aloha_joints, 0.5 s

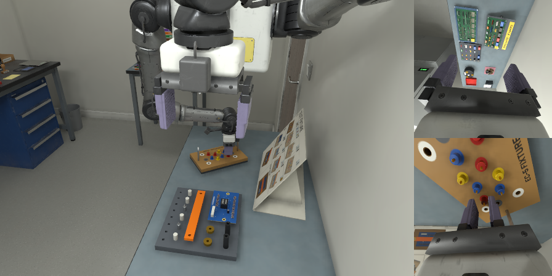R joints -12 13 -109 89 -16 -80 10, -176 1 61, -1 0 -100, -98 -21 0, 23. L joints 110 19 -107 74 -69 85 -128, 609 90 606, 0 0 -100, 0 100 0, 94. Torso joints 749. Base. Camera 948 179 779, -84 -21 -50, -24 97 0
[1.924, 0.329, -1.873, 1.300, -1.200, 1.492, -2.236, 1.00, -0.215, 0.229, -1.902, 1.551, -0.278, -1.405, 0.168, 0.25, 0.749, 0.000, 0.000, 0.000]

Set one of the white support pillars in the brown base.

[1.924, 0.330, -1.873, 1.300, -1.200, 1.491, -2.235, 1.00, -0.076, 0.359, -1.847, 1.821, -0.166, -1.492, 0.062, 0.25, 0.749, 0.000, 0.000, 0.000]
